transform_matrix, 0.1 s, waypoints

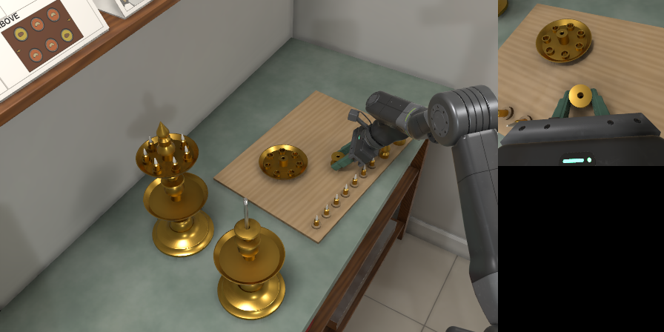R 512 -530 826, 64 6 -77, 8 -100 0, 37. Base. Camera 346 550 1912, 26 -65 -72, -94 -34 -4
matrix: 0.763 0.085 0.641 0.512 0.064 -0.996 0.056 -0.530 0.643 -0.002 -0.766 0.826; gripper: 0.037
base: 0.000 0.000 0.000

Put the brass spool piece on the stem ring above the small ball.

matrix: 0.766 0.085 0.637 0.512 0.062 -0.996 0.058 -0.528 0.639 -0.005 -0.769 0.852; gripper: 0.027
base: 0.000 -0.001 0.000
